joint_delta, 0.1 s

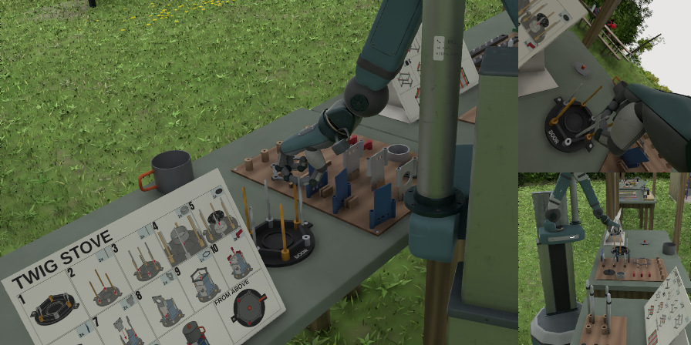R joints -85 19 139 -20 1, 81 447 133, 0 10 -100, 10 99 10, 0, tips 18 36 106, 19 53 108, 7 44 66. Torso joints 655. Base. Camera -865 66 737, 78 38 -49, 39 -92 -10

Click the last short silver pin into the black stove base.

R496501499500505500t501503499i501497499m500500501 B500500500
